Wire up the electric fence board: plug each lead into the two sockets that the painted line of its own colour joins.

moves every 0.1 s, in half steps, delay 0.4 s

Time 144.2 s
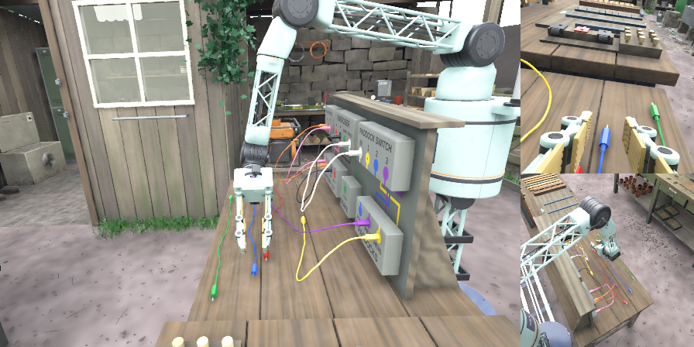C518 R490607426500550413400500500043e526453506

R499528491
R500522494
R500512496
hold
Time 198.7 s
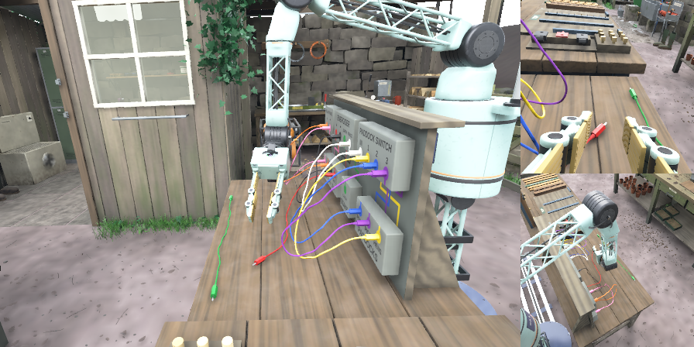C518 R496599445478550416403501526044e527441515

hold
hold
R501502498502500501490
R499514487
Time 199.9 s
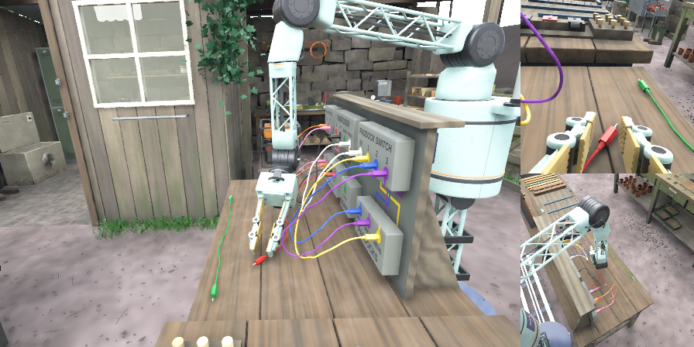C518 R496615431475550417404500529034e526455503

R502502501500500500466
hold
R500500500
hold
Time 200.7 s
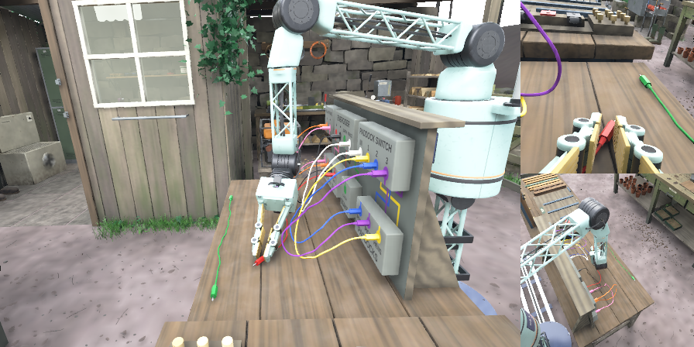C518 R496617431474550417405500530014e526457502

hold
hold
hold
R497500501
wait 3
R504474512
R504446527
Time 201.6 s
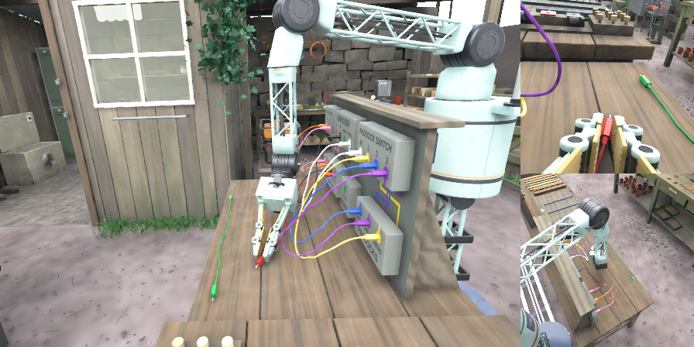C518 R495617431474550417405500530014e526457503

R505424553500490500500
R503418572501478498500
R500422584499468497500
R501430588499460497500
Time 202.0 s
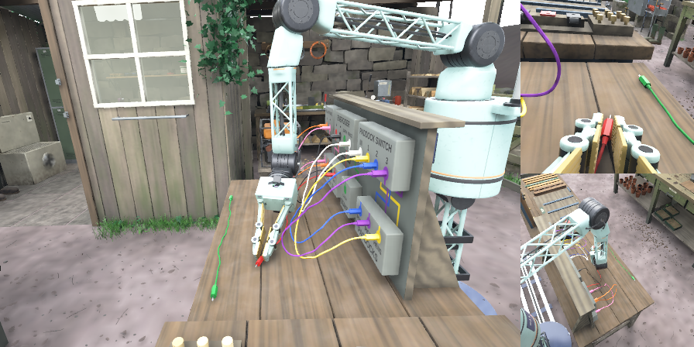C518 R496614432474550417405500530014e527452505

R499440587498456499500
R499446585498454499500
R498450585498454499500
R497452587501452498500
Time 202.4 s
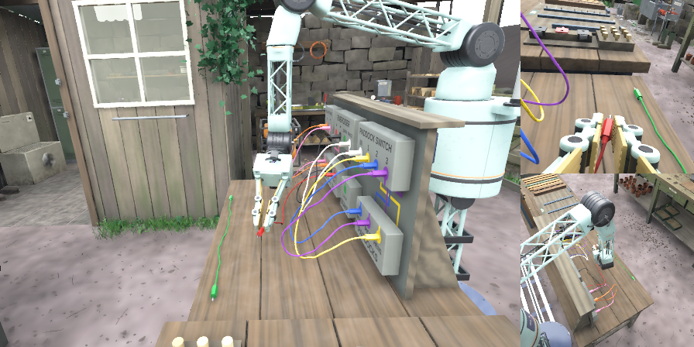C518 R497597447486550415401499516014e528437524

R497452593501446498500
R500452594500442500500
R502452595500440500500
R510450592501440498500
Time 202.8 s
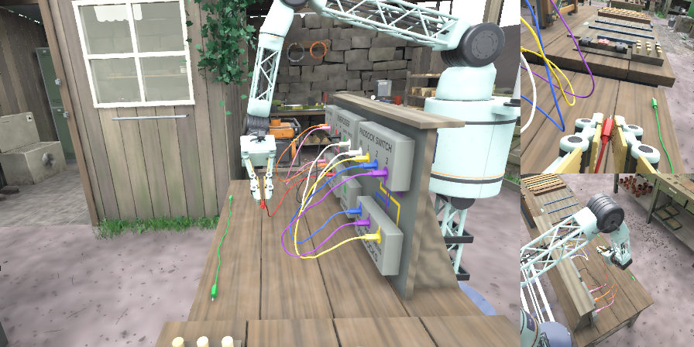C518 R496586465513550414401499484014e529434538

R517450590501438498500
R524450588500438496500
R532448585500438496500
R545446579501436496500
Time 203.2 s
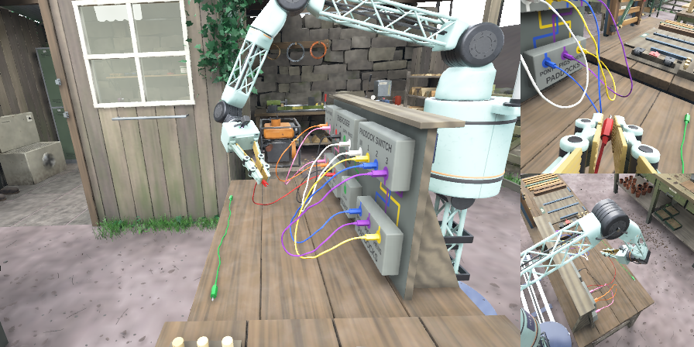C518 R497575485545551427415499447014e528437543

R558446573501436496500
R576446565503436497500
R596448558503436497500
R608454548503440497500
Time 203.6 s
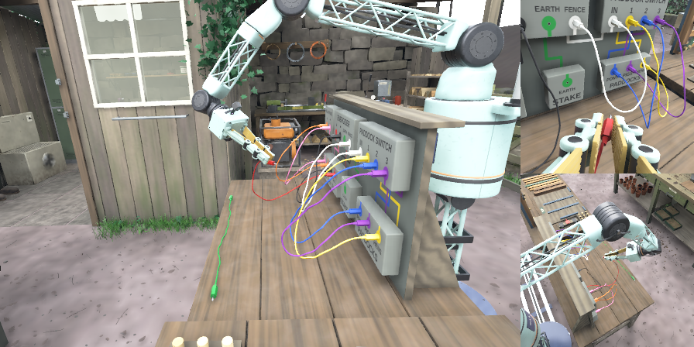C518 R502564503571550451444498417014e527438540

R610464538505448498500
R601476526503460499500
R592484518503474499500
R575492512503486499500
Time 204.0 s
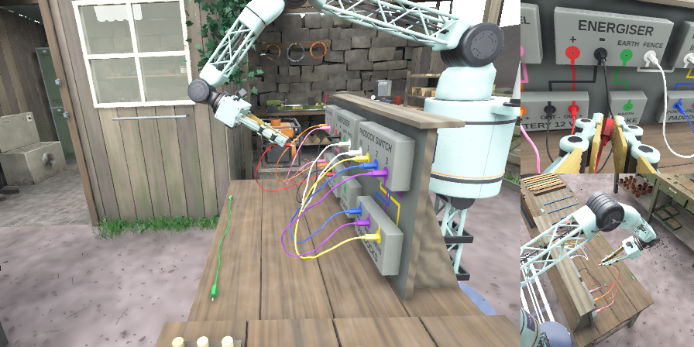C518 R520553516585550484482498402014e532424530

R560498506
R538500502
R517500500
hold
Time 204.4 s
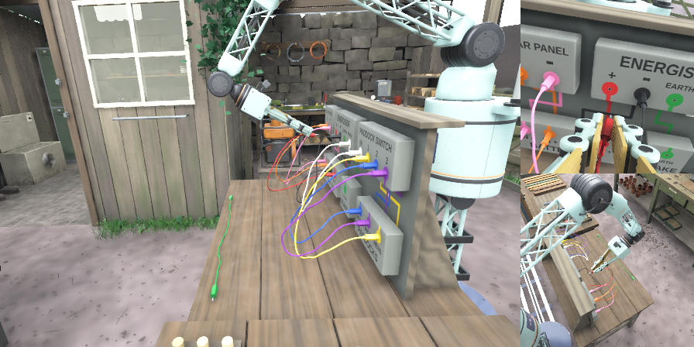C518 R541549521586550505506500400014e539410523

hold
hold
hold
hold
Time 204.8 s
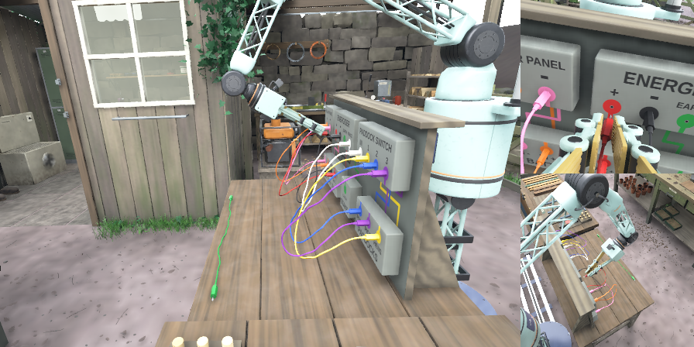C518 R548548522586550506507500400014e540408522

hold
hold
hold
R511500500
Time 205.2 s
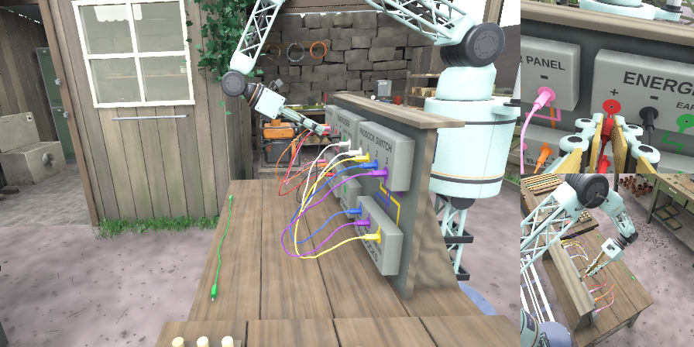C518 R548548522587550507507500400014e540408522

R521500502
R523498500
R517498500
R513500499
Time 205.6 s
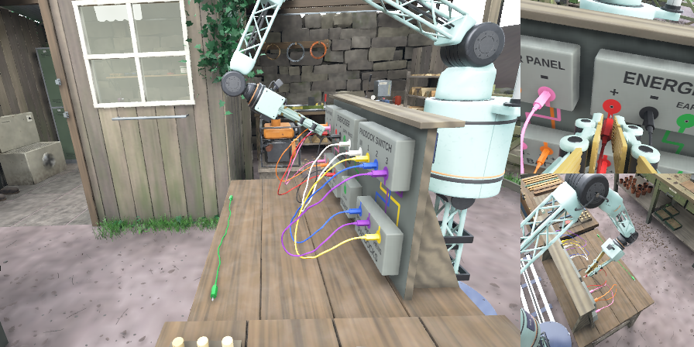C518 R548548522586550507507500400014e540408522

R513500501
R517500500
R522500500
R528500500
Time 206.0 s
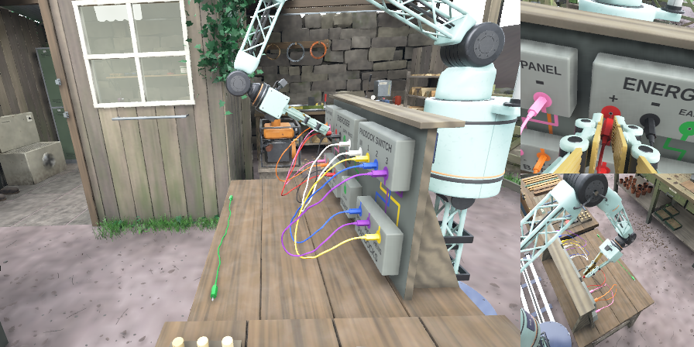C518 R553548522586550507507500400014e541405522

R528500500
R528500500
R517500500
R508500501
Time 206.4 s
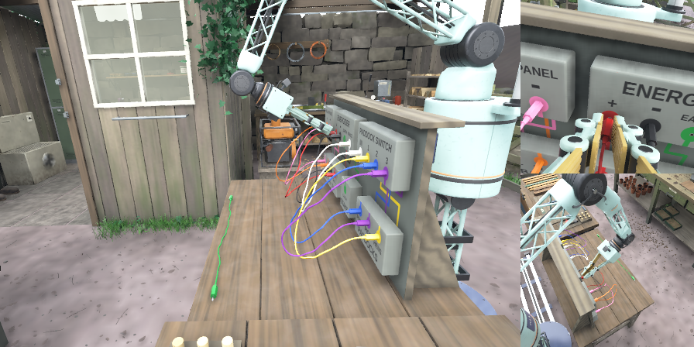C518 R555548522586551507507500400013e543403522

R497500501
R496500500
hold
hold
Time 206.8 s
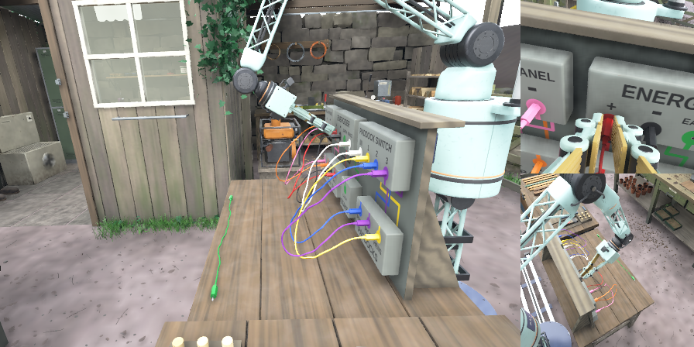C518 R557548522585552506507500400013e543402522

hold
hold
R500500500
hold
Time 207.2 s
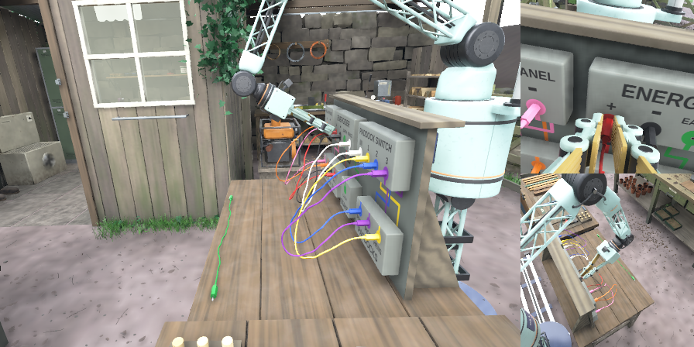C518 R557549522587550506507500400013e542404522

hold
hold
R500500500500500500510
hold
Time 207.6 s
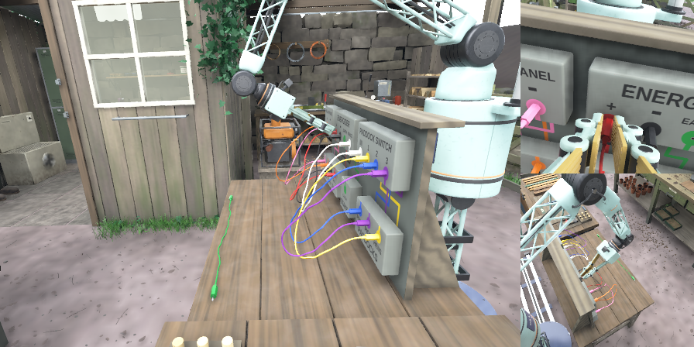C518 R557548522586550506507500400013e542404522

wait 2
R494498500500500500520
R473486503
R447472503500498500500
R419464503500494500500
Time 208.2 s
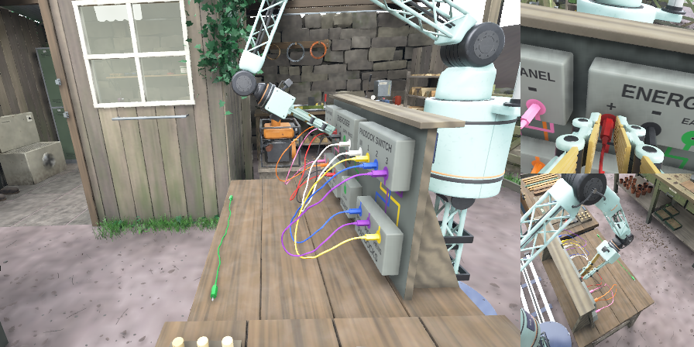C518 R557548522586550506507500400024e542404522

R401464501500488500500
R386470501501476498500
R377480502501464498500
R371496500501454498500
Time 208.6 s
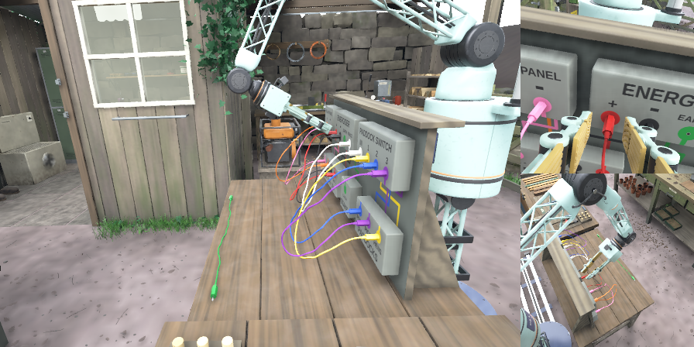C518 R549544522586550507508500400044e542405522

R373510503503448499500
R378526505503444499500
R385540505503442499500
R393554506502440501500
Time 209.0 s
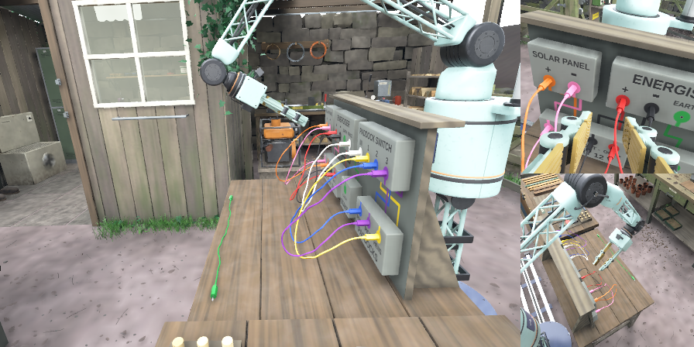C518 R524539523583551522527499404044e537416513

R398564508504438501500
R406572511503436503500
R410580511503436503500
R417590511500438504500
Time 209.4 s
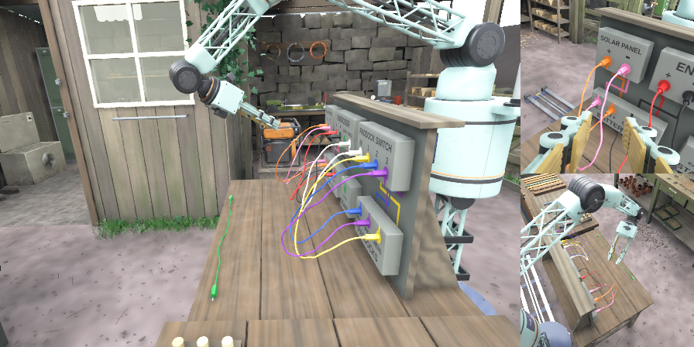C518 R498544524570550551560498420044e532434500

R422602509500438504500
R434612509500442504500
R448616508499446504500
R463616507496454505500
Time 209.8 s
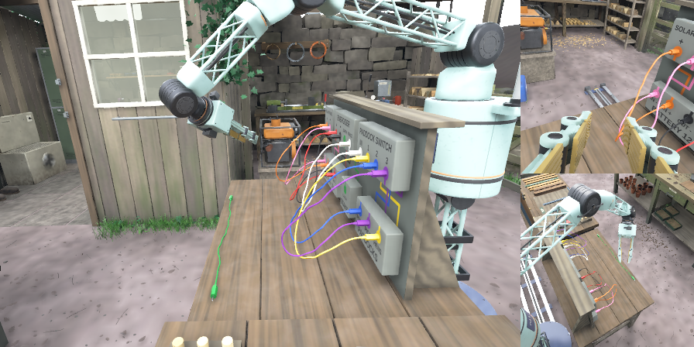C518 R479560526544549575587498450044e532447488

R474610505496462505500
R484596502497474503500
R490584503497484503500
R497568503
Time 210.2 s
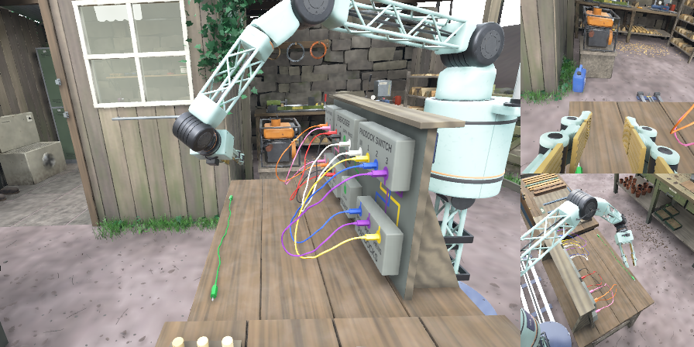C518 R466583528515548586599498484044e532458482

R499550502
R499528502
hold
R500500500
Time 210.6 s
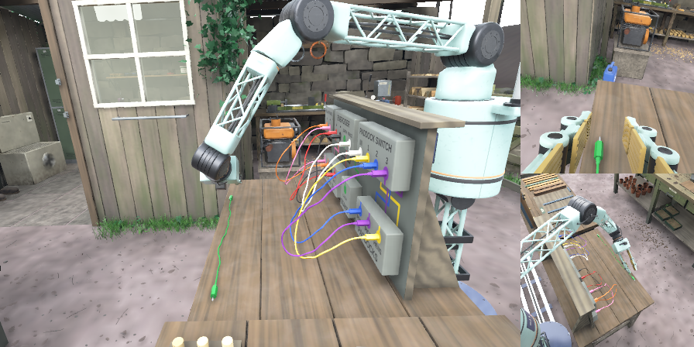C518 R463602529501549587600499499044e531469480

hold
R499504502498498499480
R499518513500496500500
R498532521500494500500
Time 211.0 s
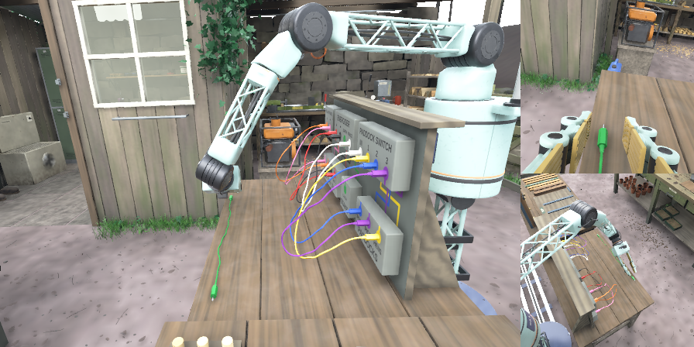C518 R463607529500549587600500500044e530471480

R498538521500494500500
R498532516
R498526510
R500520506
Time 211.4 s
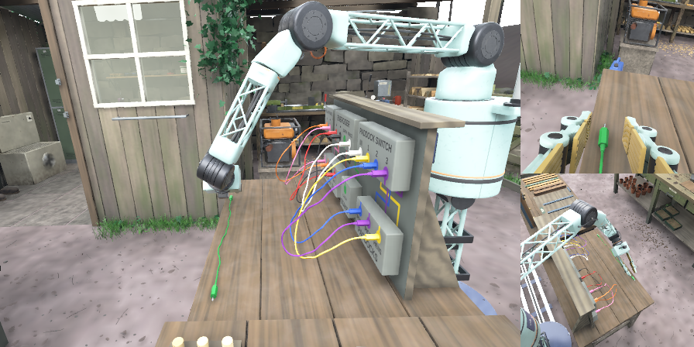C518 R463609531498550587600500502037e530473481

R501510503
hold
R500500500
R500500500500500500476
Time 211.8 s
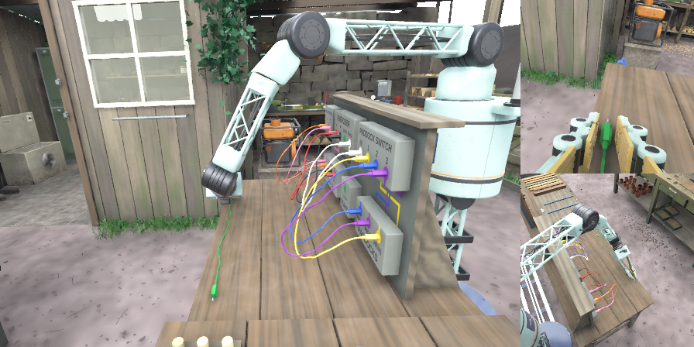C518 R463616534497550587600500504024e529477483

hold
hold
hold
hold
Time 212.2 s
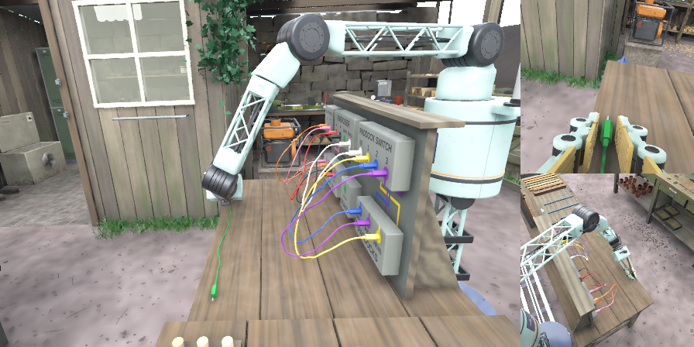C518 R463617534497550587600500504024e529478483

hold
hold
hold
R504474500
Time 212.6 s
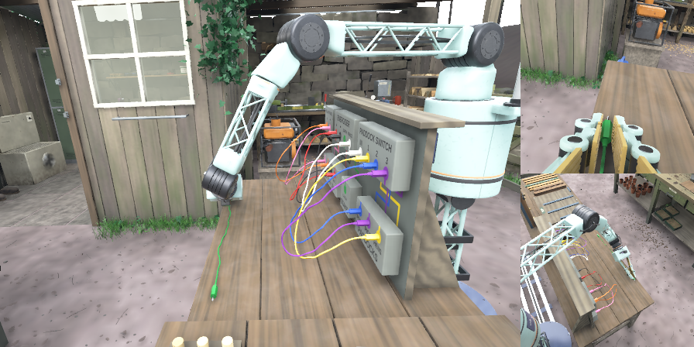C518 R463617534497550587600500504013e529478483

R509446493500502500500
R526422478498516499500
R542418463498532499500
R561430448501548498500
R572446440501556496500
R571464437502560494500
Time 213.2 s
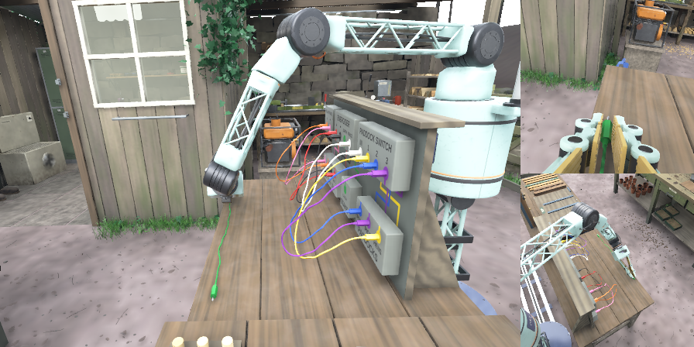C518 R464610533497550587600501504013e530468482

R569472438502562494500
R563478441501562496500
R561482442501562496500
R559484441501562496500
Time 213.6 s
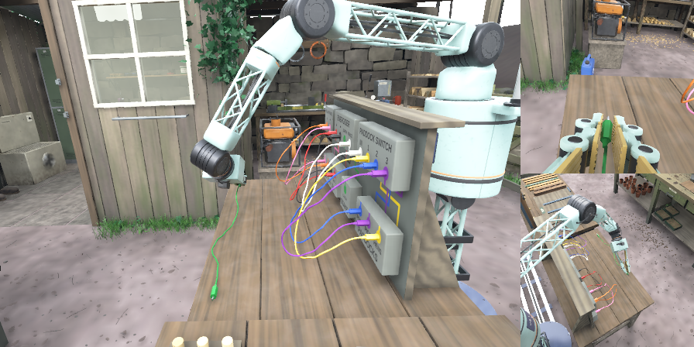C518 R477596522523551583596501472013e531465480

R558486439500562496500
R558488439500562496500
R560486437499562497500
R570488441497562497500
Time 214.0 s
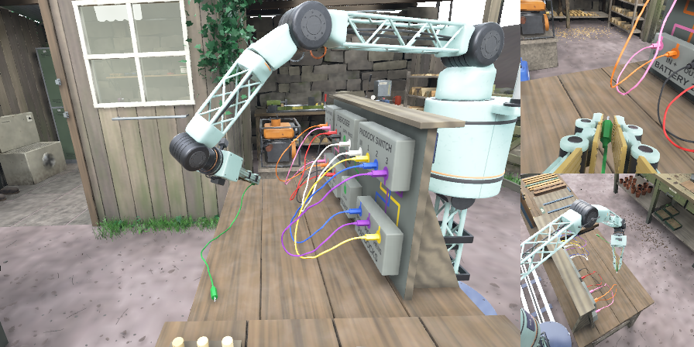C518 R491591510555551566576501435013e529473483

R581488445496562499500
R597492454496562499500
R609496462496558499500
R614500477496542500500
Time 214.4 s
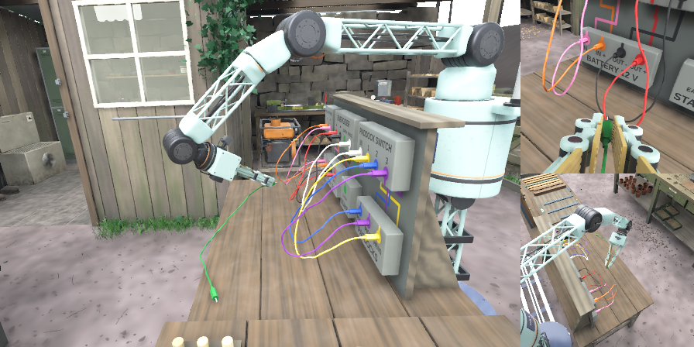C518 R503588497577550539544502410013e527472491

R609502488497526501500
R597502488
R579502483500504500500
R559502475
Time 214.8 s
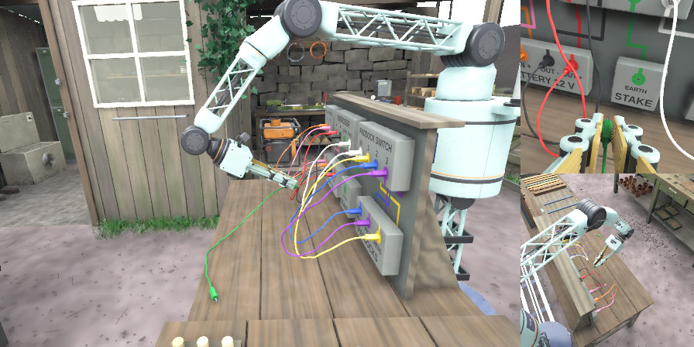C518 R525587488587549507507501400013e527454500

R540502473
R520500482
R507500492
hold
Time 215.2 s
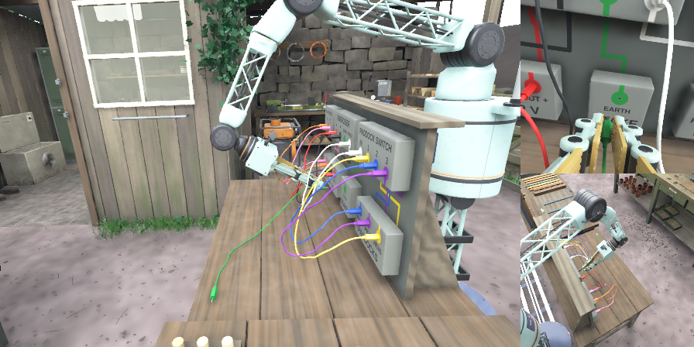C518 R544588485587550500499501400013e530444498

R500500500498502499500
hold
hold
R509502499
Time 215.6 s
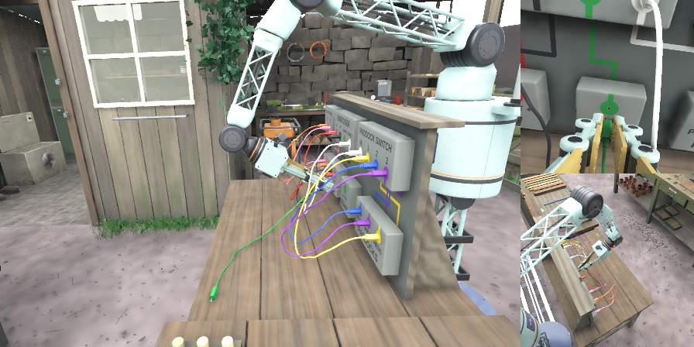C518 R549588482587550500500501400013e530443496

R520502499
R522500498
R518500498
R515500499
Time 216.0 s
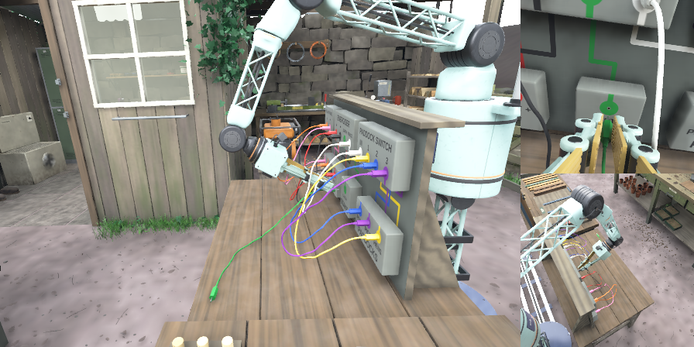C518 R549588482587549499499500400013e530443497

R515500499
R517500500
R523500500500500500500
R526500499
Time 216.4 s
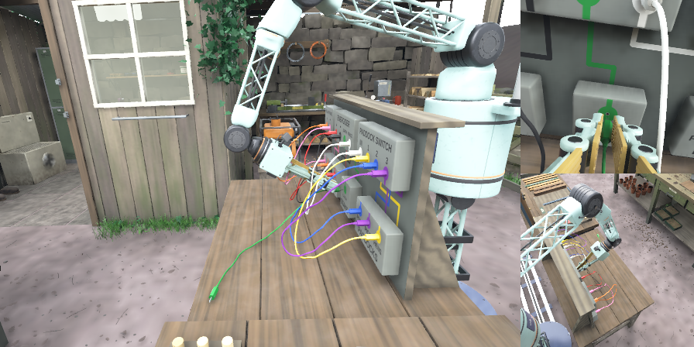C518 R553588482587549499499500400013e531441496

R526500499
R524500499
R515500499
R506500500
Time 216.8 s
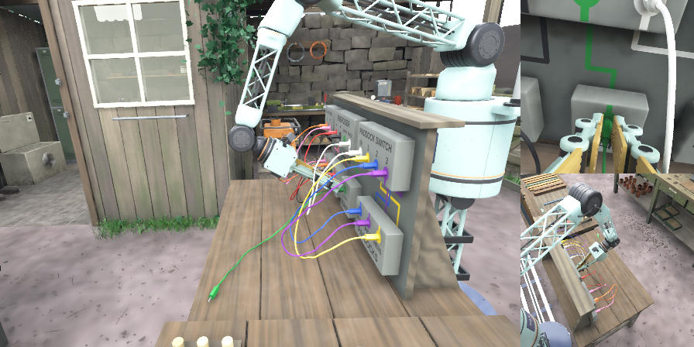C518 R556588482587550499499500400013e532439495

R496500500
R494500500
hold
hold
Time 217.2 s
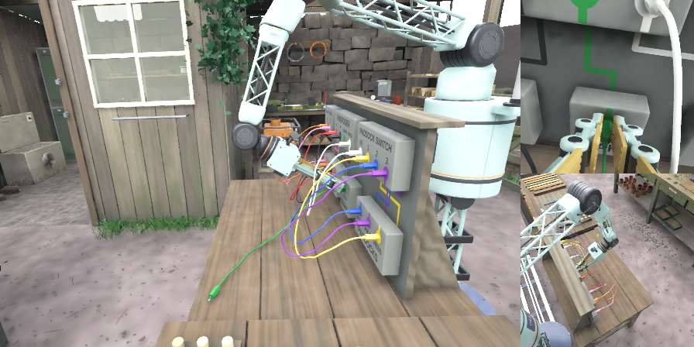C518 R557588482586551499499500400013e532438495

hold
R500500500500500500500
hold
hold
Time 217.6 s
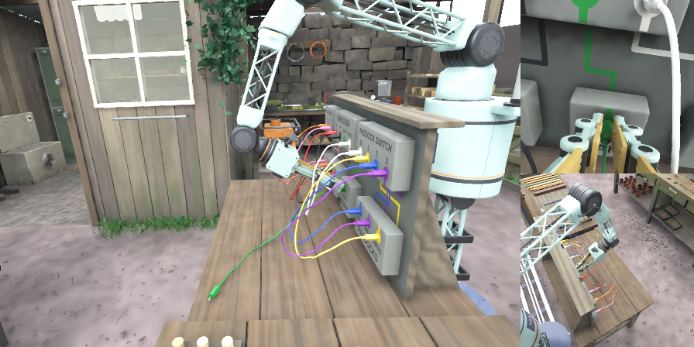C518 R557588482587549500500500400013e532440495

hold
R500500500500500500510
hold
hold
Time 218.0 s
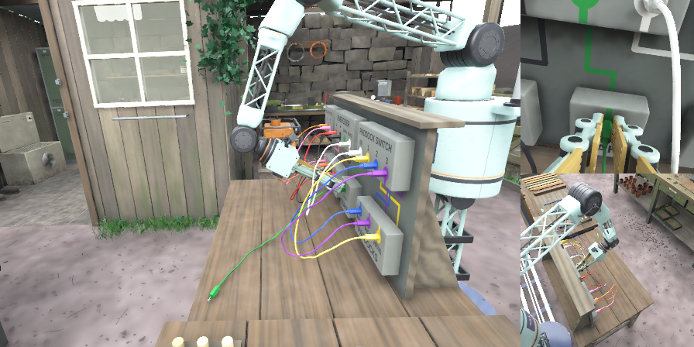C518 R557588482587549500500500400013e532440495

hold
R489496500500500500520
R466482500
R437470497499504502500
R409466493499510502500
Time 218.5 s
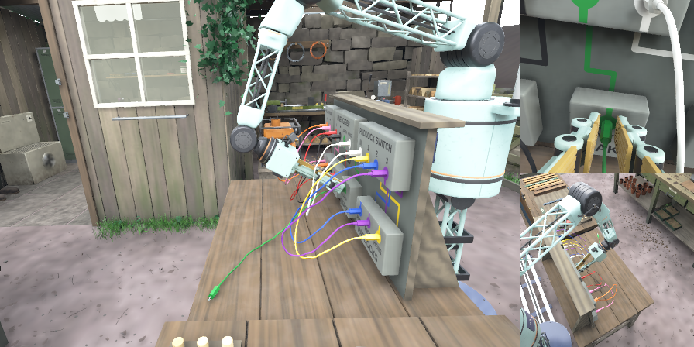C518 R557588482587549500500500400024e532440495

R391468488500518500500
R378474483501532498500
R372482481499544497500
R370490480498554499500
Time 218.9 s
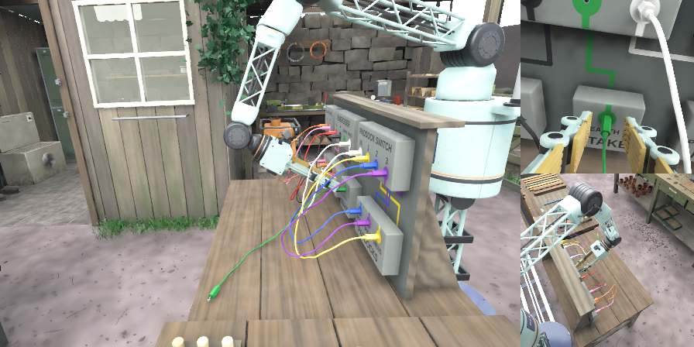C518 R548584481587550498498500400044e531440498

R374496477498560499500
R383498475496562500500
R390504469496564500500
R398506459497564501500
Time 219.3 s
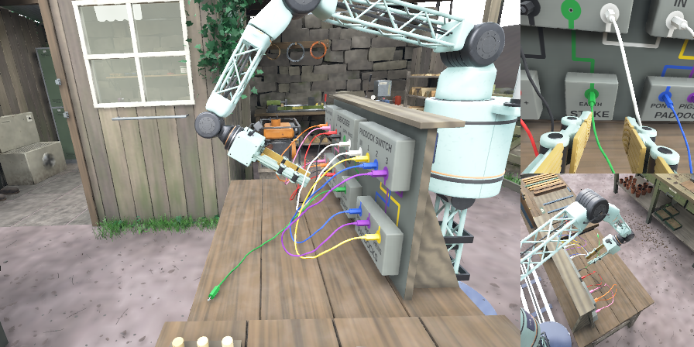C518 R521579478584550479475501403044e526448511

R406506449497564503500
R412506439499564504500
R423508428499566504500
R437510414499564504500
